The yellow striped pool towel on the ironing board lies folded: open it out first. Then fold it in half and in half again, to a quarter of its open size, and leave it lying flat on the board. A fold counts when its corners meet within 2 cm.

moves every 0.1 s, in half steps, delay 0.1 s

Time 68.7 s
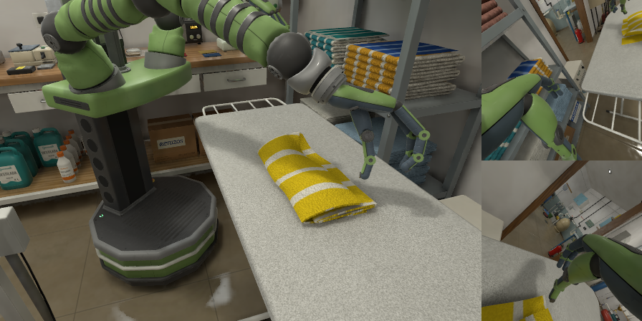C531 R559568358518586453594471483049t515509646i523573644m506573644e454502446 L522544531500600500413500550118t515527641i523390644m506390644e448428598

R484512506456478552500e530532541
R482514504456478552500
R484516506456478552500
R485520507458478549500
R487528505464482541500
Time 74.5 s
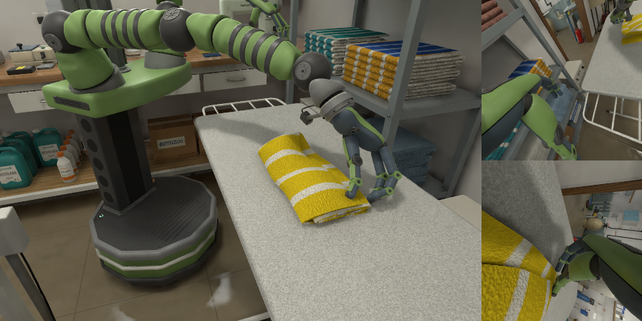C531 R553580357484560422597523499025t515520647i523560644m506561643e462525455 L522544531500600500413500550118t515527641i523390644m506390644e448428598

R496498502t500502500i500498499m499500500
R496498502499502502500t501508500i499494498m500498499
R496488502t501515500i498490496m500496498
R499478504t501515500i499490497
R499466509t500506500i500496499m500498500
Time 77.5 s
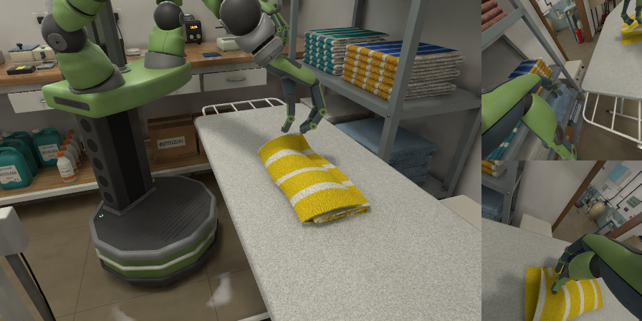C531 R528568403503600496598497479023t515522647i523560644m506560644e443465464 L522544531500600500413500550118t515527641i523390644m506390644e448428598

R491548513
R497544505
R498538503
R502534504
R504528505t500499500
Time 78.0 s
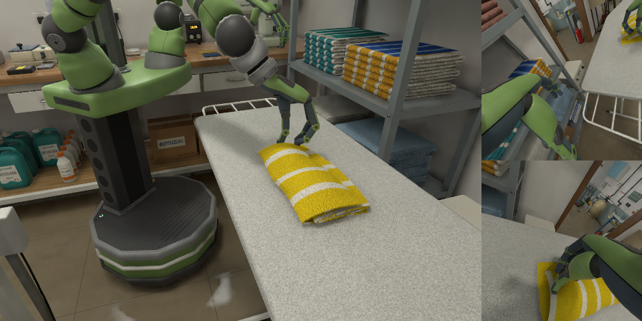C531 R527577405503600499598497478023t515522647i523560644m506560644e443467461 L522544531500600500413500550118t515527641i523390644m506390644e448428598

R510520510
R514512515
R519510518
R521508519m500502501
R522508521
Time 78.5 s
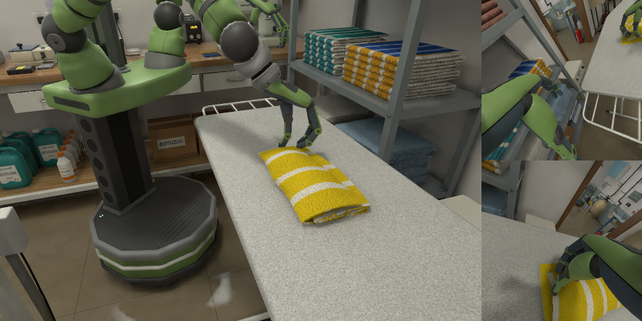C531 R530579407503600499598497478026t514519646i523560644m506559643e446469462 L522544531500600500413500550118t515527641i523390644m506390644e448428598

R521504519t502503500
R517494514i500498499m500500501
R510482510t501505500i500497499m500499500
R504468505t500503500i500499499m500501500
R494456501t500498500i500504500m500504500
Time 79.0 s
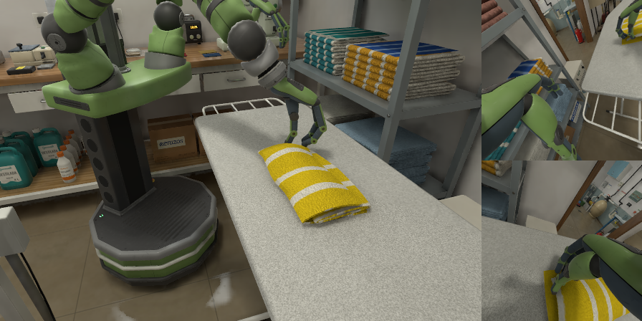C531 R533578409503600499598497478021t515522647i523558643m506559643e447470465 L522544531500600500413500550118t515527641i523390644m506390644e448428598

R485444497t500495500i500507501m500505500
R479438495
R481438496
R482446497
R487462498
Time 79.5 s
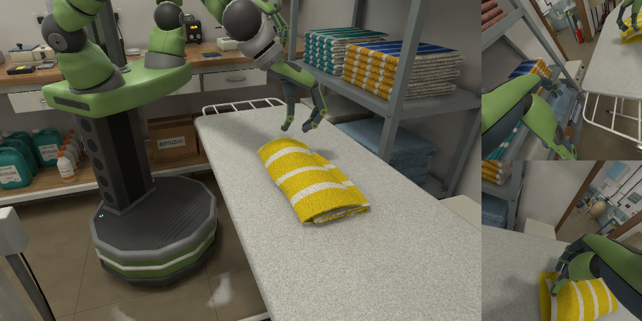C531 R530567408503600499598497478032t515518647i523564644m506564643e443464467 L522544531500600500413500550118t515527641i523390644m506390644e448428598

hold
hold
hold
hold
R491506499499486504500t500498500i500502500m500502500
R485514494500470510500
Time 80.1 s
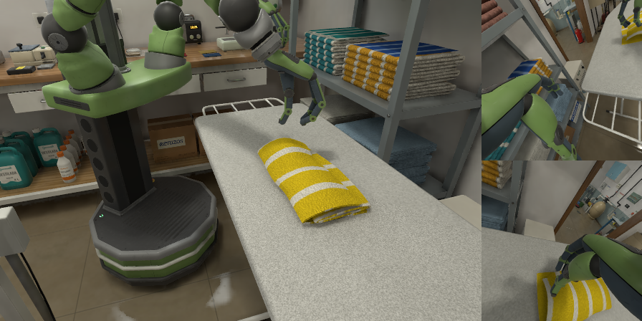C531 R529565408503600499598497478032t515518647i523564644m506564643e442463468 L522544531500600500413500550118t515527641i523390644m506390644e448428598

R478524489501454516500t500498500
R476530488502448518500
R480536491501454516500
R486538495502466511500
R494542501
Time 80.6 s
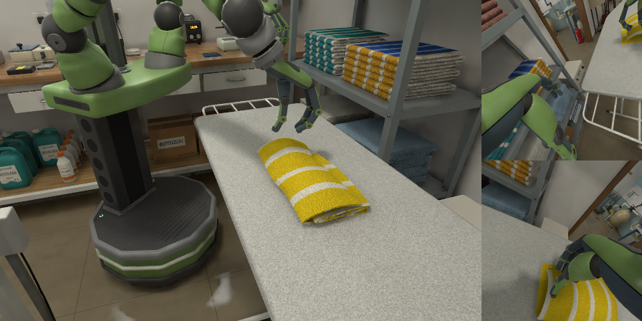C531 R525570406493600499600507507036t515515647i523566644m506566643e445469461 L522544531500600500413500550118t515527641i523390644m506390644e448428598

R500542503500490503500
R505540506
R507536505
R509526509
R514516512
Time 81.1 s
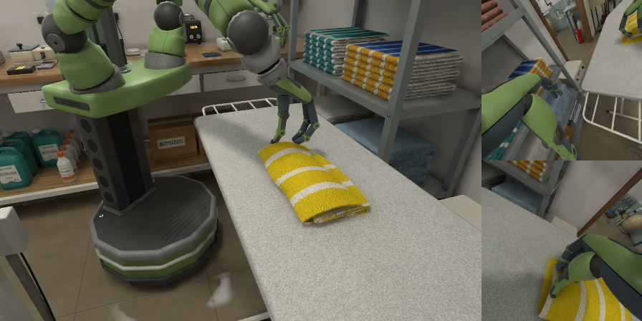C531 R526578407492600499599509513036t515515647i523566644m506565643e448474459 L522544531500600500413500550118t515527641i523390644m506390644e448428598

R519508518m500502501e510512503
R521504522e511510505
R521502522m500504502e510510507
R521498519e510510510
R516490516t500502500m501504502e507506510
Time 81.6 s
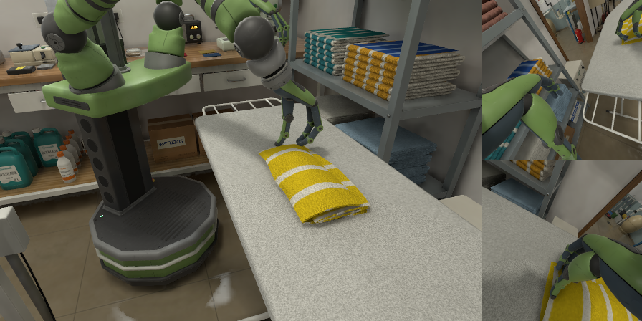C531 R529579410492600499599509513036t515514646i523566644m506565643e449476460 L522544531500600500413500550118t515527641i523390644m506390644e448428598

R511478513m501504502e503498510
R506468509e499490509
R504456505m500501500
R501444506m499498499
R501436506t500499500
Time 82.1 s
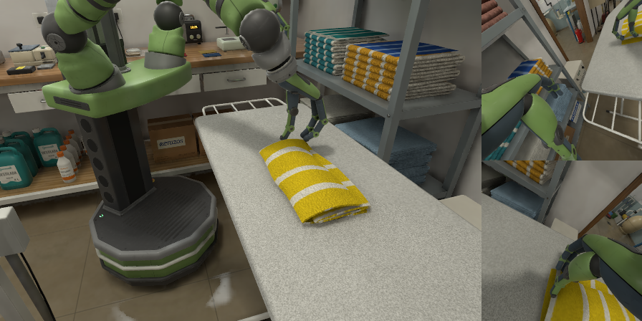C531 R532575412492600499599509513036t515516647i523566644m507569645e449473463 L522544531500600500413500550118t515527641i523390644m506390644e448428598

R499434504
R499442504
R499460504
hold
R497490500
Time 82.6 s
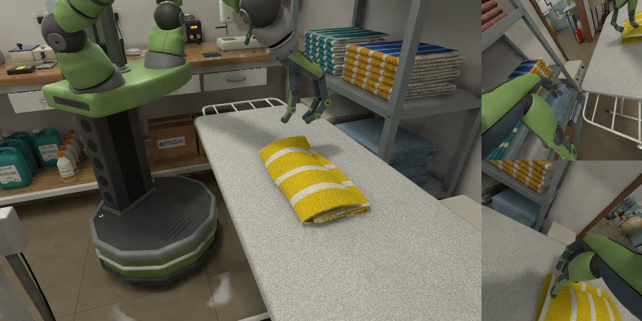C531 R532564412492600499599508513036t515515646i523566644m506567644e447469465 L522544531500600500413500550118t515527641i523390644m506390644e448428598

hold
hold
hold
R505496486492500501500t500497500i500503500m500502500
R512496469482500502500t500496500i500504500m500504500
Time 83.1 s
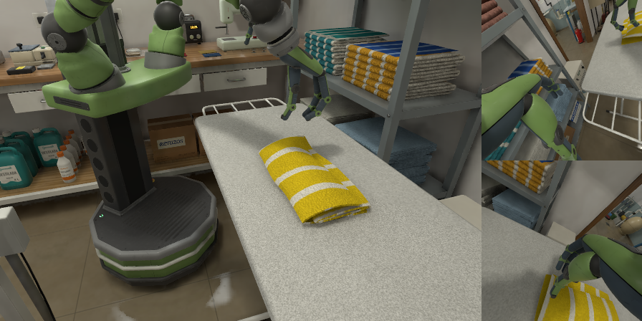C531 R532564412491600498599509513037t515515646i523567644m506567644e447469465 L522544531500600500413500550118t515527641i523390644m506390644e448428598

R521494446468498500500
R528494429457498499500
R535494409446498501500
R541498397438496500500
R544504386434496500500
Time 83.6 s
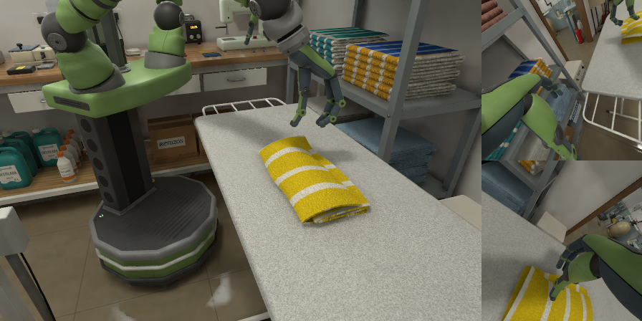C531 R538563396491595471599512511044t515511646i523570644m506571644e452476468 L522544531500600500413500550118t515527641i523390644m506390644e448428598

R546514383434496500500
R544524382437498499500
R544536382441496500500
R542542385444496499500
R539548390448496500500
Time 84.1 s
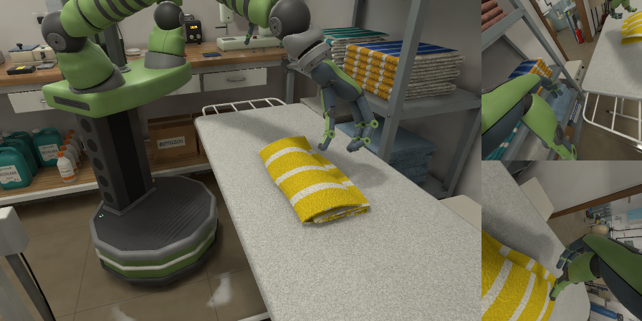C531 R547567371492576435598516507044t515511646i523570644m506571644e460494466 L522544531500600500413500550118t515527641i523390644m506390644e448428598

R533550408457498499500
R525552430466498500500
R516552457478498499500
R507550480
R502542494
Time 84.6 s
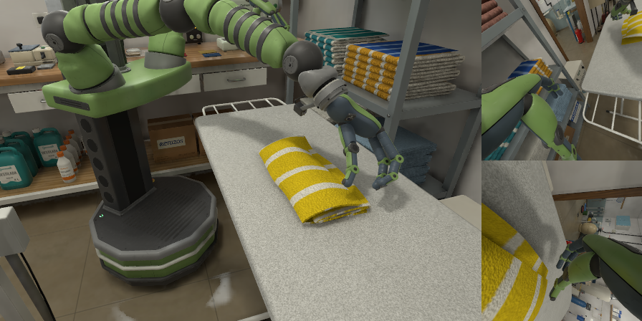C531 R553576357493560420598518505044t515511646i523570644m506571644e463514461 L522544531500600500413500550118t515527641i523390644m506390644e448428598

R500534500t500502500i500498500m500497500
R498524499497502500500t500503500m500498499
R498512499498504503500t500502500m500498500
R497502500498506503500t500502500i500499500
R499500502499508504500t500507501i500496499m500497500
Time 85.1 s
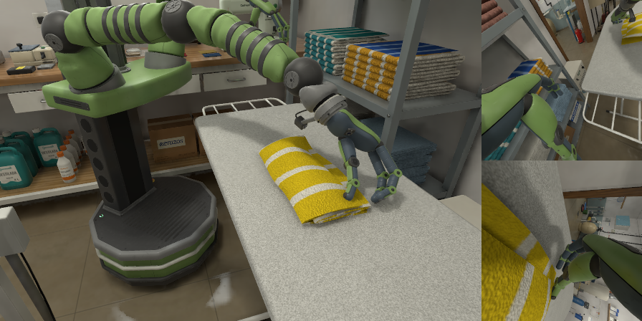C531 R553581357491559420598519503040t515513646i523568644m506569644e464519461 L522544531500600500413500550118t515527641i523390644m506390644e448428598

R497498500499508504500t500505500i500495500m500495500
R499498502498508506500t500502500i500499500m500499500
R498498503498508506500t501507500i499496499m500498499
R498498503498508506500t500504500i500497500m500496500
R496500502498508506500t500505500
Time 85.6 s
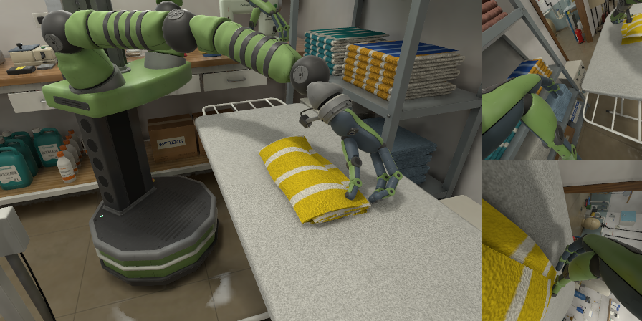C531 R553581357485558420597522497028t515521647i523563643m506564643e463525459 L522544531500600500413500550118t515527641i523390644m506390644e448428598

R497498500498506506500t500505500i501497501m500496501
R497498500498506506500i500496500m500495500
R497498500498506506500i500495500m500495500
R496498502498506503500t500503500i499498499m500499499
R496496502t501510500i499494498m500498499
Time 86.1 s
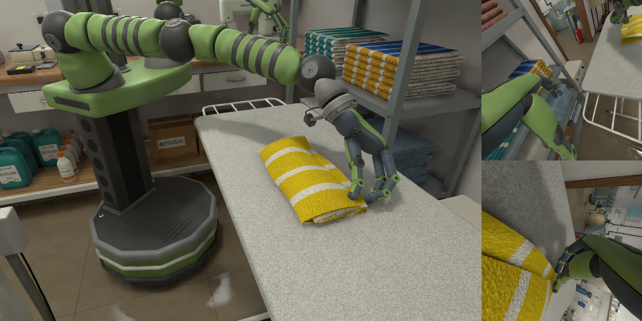C531 R552581357479556420596526493017t515525647i523558644m506557644e461530453 L522544531500600500413500550118t515527641i523390644m506390644e448428598

R498488503t501516500i499491497m500496498
R499476504
R497464510t500503500i500498500m500499500
R494456518t500489500i500506501m500505501
R493448527t500483500i501509502m500507502
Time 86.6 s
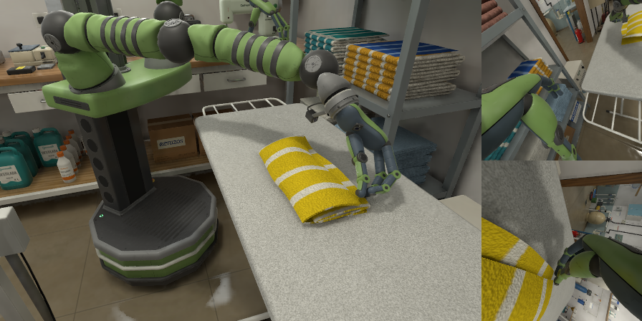C531 R553576358478556420596526492004t515535647i522553642m506555643e462527456 L522544531500600500413500550118t515527641i523390644m506390644e448428598

R490444532i501508502
R490448532
R490454527
R492468519
R495482511t500499500
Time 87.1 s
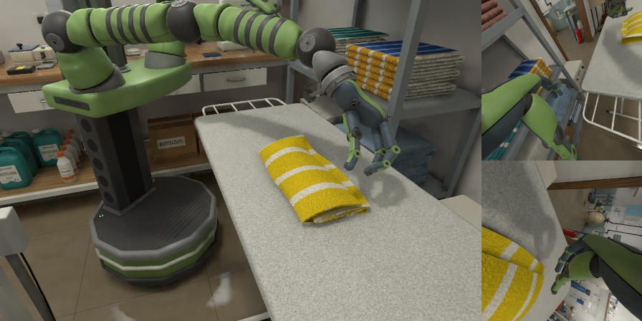C531 R551567363478556420596526492024t515522647i523561644m506560644e466517467 L522544531500600500413500550118t515527641i523390644m506390644e448428598

Re500490497
hold
hold
hold
hold
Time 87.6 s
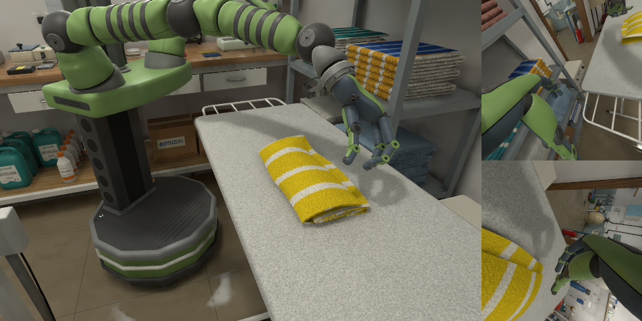C531 R551567364478556420596526492025t515521647i523561644m506560644e466516468 L522544531500600500413500550118t515527641i523390644m506390644e448428598

hold
R487488511505502496500t500497500i500503500m500503500
R475476521513502492500t500491500i500509500m500509500
R459460540522504486500t500486499i500514500m500514500
R445448554529506479500t500483498i500516500m500516500
R429438570537508475500t500482497i500517500m500517500
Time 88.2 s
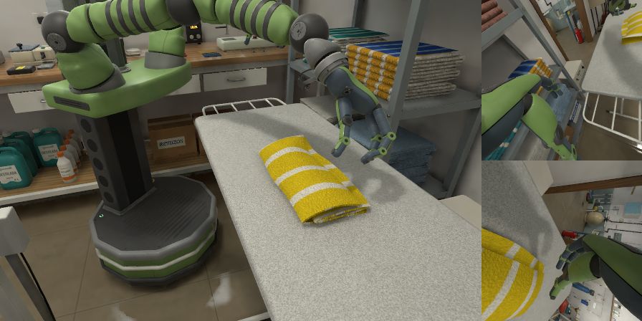C531 R547562368480564426598521492052t515508646i523574644m506574644e465503474 L522544531500600500413500550118t515527641i523390644m506390644e448428598

R417432583544510472500t500499500i500500499m500501500
R404432594548512470500t500499500i500501500m500501500
R395438600551512470500t500496499i500504500m500504500e393310512
R383450606548510470500t500487497i500513500m500513499
R375460607546510474500t500487498i500513500m500513500
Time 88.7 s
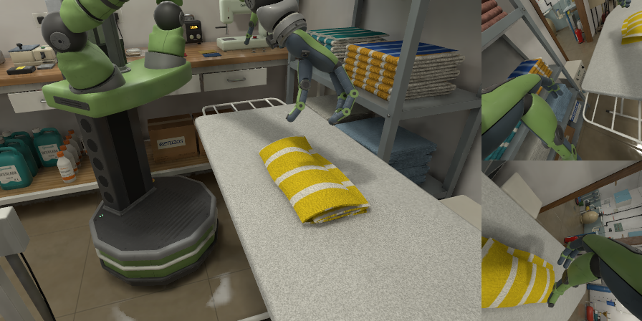C531 R529551386491586449599504489073t515497644i523585644m506585644e449466480 L522544532500600500413500550118t515527641i523390644m506390644e448428598

R366470609542508476500
R364474609541508477500
R363478606539508476500
R367482602538508478500e302410423
R372484593537508479500e303436414
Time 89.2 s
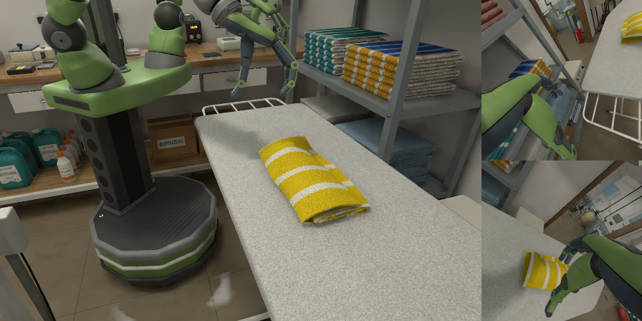C531 R504547408505596474598491483090t515489643i523593644m506593644e414440470 L522544532500600500413500550118t515527641i523390644m506390644e448428598

R383486586534508480500e312460416
R399486573529508484500e338476434
R414488562524506487500e376484464
R434490549517504490500e418488491
R451496539513502492500e448490505
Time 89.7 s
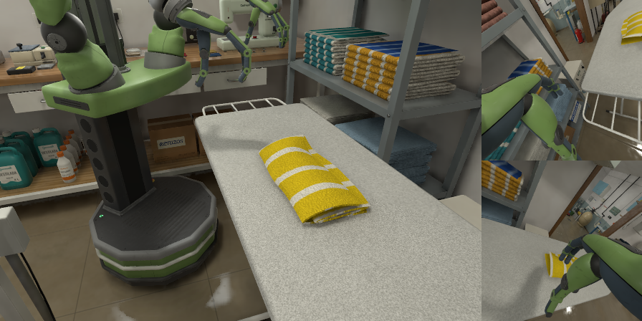C531 R486544423515599492596484477090t515488643i523593644m506593644e384434459 L522544531500600500413500550118t515527641i523390644m506390644e448428598

R469498527
R481500513
R491500506503502500500
hold
hold
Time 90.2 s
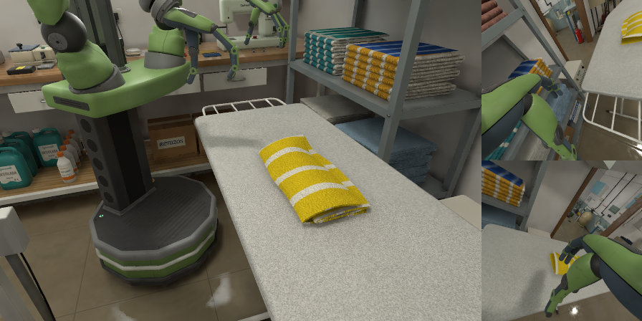C531 R482544426517598496595483475090t515488643i523593644m506593644e380433459 L522544531500600500413500550118t515527641i523390644m506390644e448428598

hold
hold
hold
hold
hold
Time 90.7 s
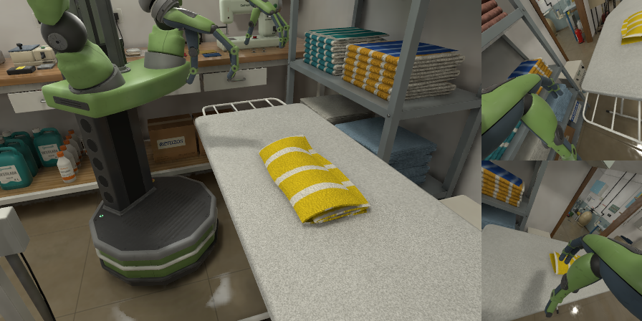C531 R482544426517599496595483475090t515488643i523593644m506593644e380433459 L522544531500600500413500550118t515527641i523390644m506390644e448428597

hold
hold
hold
hold
hold
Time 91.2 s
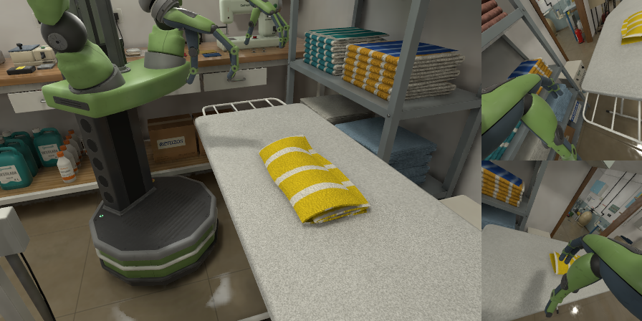C531 R482544426517599496595483475090t515488643i523593644m506593644e380433459 L522544531500600500413500550118t515527641i523390644m506390644e448428597

done
